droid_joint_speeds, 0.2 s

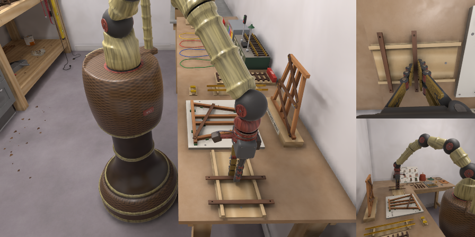R joints 3 41 26 65 0 47 -52, 742 -37 35, 1 0 -100, -75 66 0, 12. Torso joints 259. Camera 1008 -526 690, -58 52 -63, 67 74 -1

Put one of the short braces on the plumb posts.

[0.00, -0.05, -0.01, 0.02, 0.00, 0.03, 0.00, 1.00, 0.000]
